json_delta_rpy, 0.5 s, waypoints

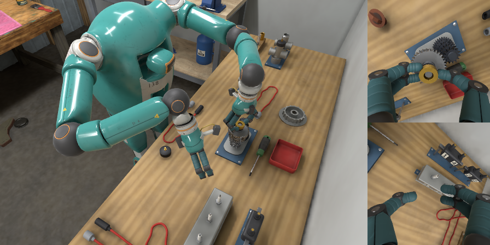R 555 -242 172, 49 -1 -87, 61 -71 35, 42, tips 0 -30 129, 12 29 131, -12 29 131. L 531 9 126, 0 0 -100, 40 92 0, 26, tips 0 23 129, 12 -19 130, -12 -21 131. Base. Camera 753 -599 818, -42 53 -74, 78 63 0

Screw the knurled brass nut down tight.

{"right": {"position": {"x": -0.3, "y": -0.2, "z": 0.5}, "thumb": {"thumb_x": 0.0, "thumb_y": 0.1, "thumb_z": 0.0}, "index": {"index_x": 0.0, "index_y": 0.1, "index_z": -0.1}, "middle": {"middle_x": 0.0, "middle_y": 0.1, "middle_z": -0.1}}, "left": {"position": {"x": 0.3, "y": 0.1, "z": 0.1}, "rotation": {"roll": -0.1, "pitch": 0.0, "yaw": -62.4}, "grip": 0.08, "thumb": {"thumb_x": 0.0, "thumb_y": -7.3, "thumb_z": -2.7}, "index": {"index_x": 0.0, "index_y": 5.3, "index_z": -2.0}, "middle": {"middle_x": 0.0, "middle_y": 6.3, "middle_z": -2.5}}}
